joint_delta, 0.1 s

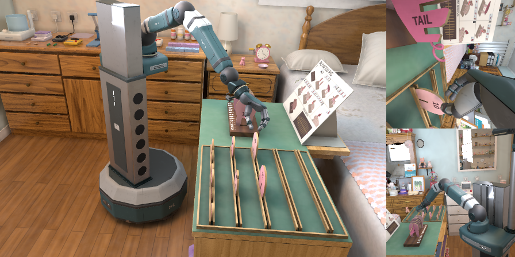R joints 92 58 74 -8 -61, 4 -774 124, -55 -48 -68, 67 -75 -1, 17, tips 15 31 124, 21 62 126, 4 63 125. Torso joints 591. Base. Camera -939 -1352 706, 62 61 -49, 71 -70 3

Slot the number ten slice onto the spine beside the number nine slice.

R499522493484500491t500504500i500493500m500495500 B500500500
